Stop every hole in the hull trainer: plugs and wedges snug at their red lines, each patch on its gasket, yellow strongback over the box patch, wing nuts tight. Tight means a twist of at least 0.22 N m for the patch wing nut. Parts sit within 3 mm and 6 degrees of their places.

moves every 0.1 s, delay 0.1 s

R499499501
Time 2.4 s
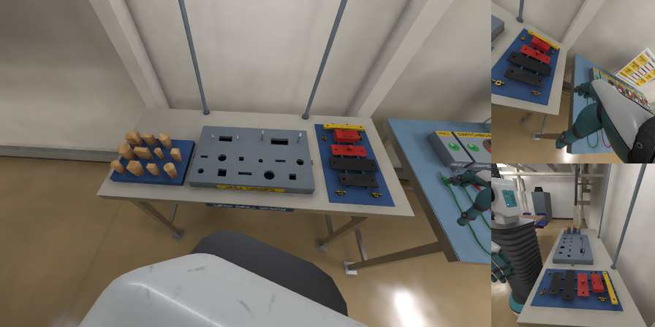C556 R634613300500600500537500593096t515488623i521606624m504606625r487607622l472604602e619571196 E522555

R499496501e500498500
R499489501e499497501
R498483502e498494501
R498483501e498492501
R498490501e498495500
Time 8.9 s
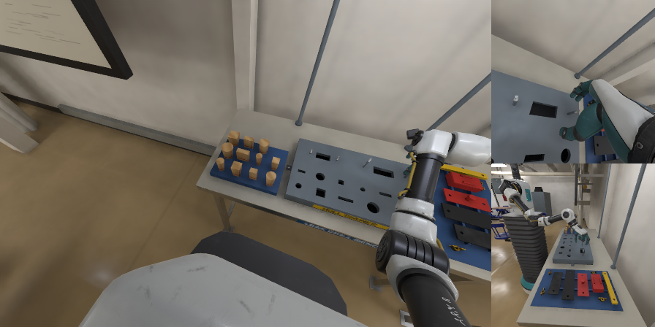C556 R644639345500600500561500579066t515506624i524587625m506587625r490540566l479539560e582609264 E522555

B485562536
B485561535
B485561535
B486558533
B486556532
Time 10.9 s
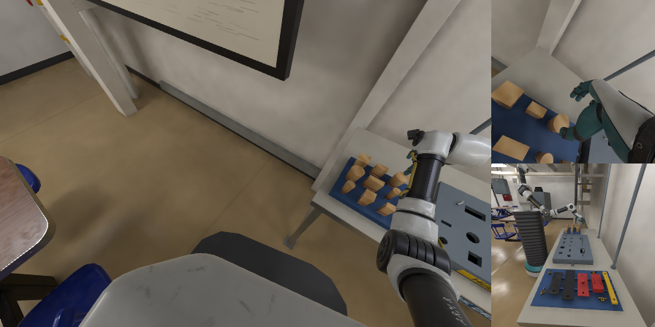C556 R645639345500600500561500579066t515506624i524587625m506587625r490540566l479539560e582609265 E522555

hold
hold
hold
hold
E497500
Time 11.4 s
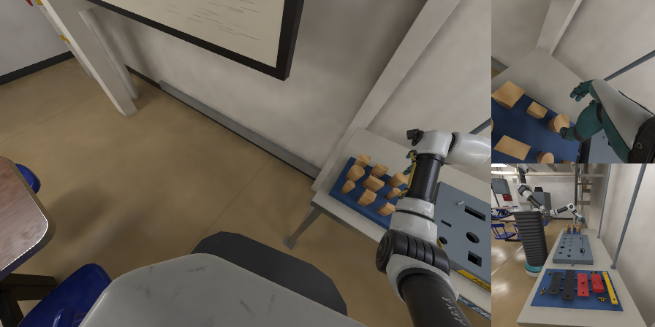C556 R645639346500600500561500579066t515506624i524587625m506587625r490540566l479539560e582609265 E522555

E480497
E449492
E415487
E388483
E377482
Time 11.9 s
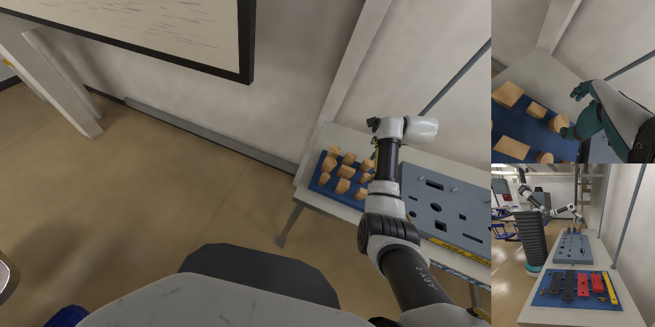C553 R604640383500600500535500594066t515506624i524587625m506587625r490540566l479539560e569610288 E505553

E383483
E405486
E440491
hold
hold
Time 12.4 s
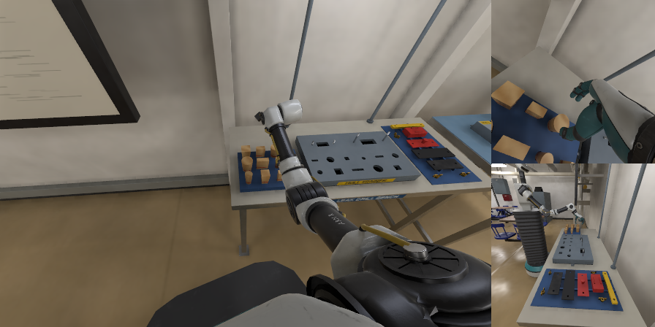C549 R525641413500600500489500599066t515506624i524587625m506587625r490540566l479539560e537611312 E478549

hold
hold
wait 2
R503507498
R507516497500501500500
R508520497500502500500
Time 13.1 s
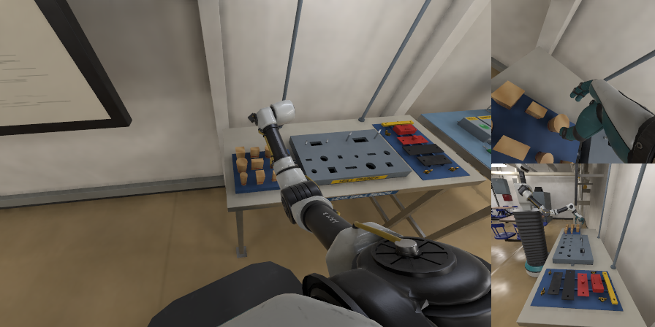C549 R523643414500600500487500599066t515506624i524587625m506587625r490540566l479539560e537612312 E477549

R506515498
R503508498
R501502498
hold
hold
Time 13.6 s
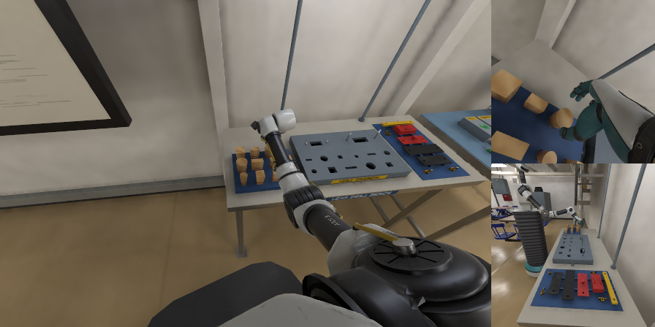C549 R526649413500600500489500599066t515506624i524587625m506587625r490540566l479539560e538613310 E477549

R500498492t500504500i500498500m500498500l500500499
R500498487t501515499i499493500m500493499r500500498l500500498
R500498489t500505500i500497500m500497500r500500499l500500499
R499497495501500500500t501517498i499490499m500491498r500500498l501500498
Rt499495500i501500500m500500501r500500501l501500501
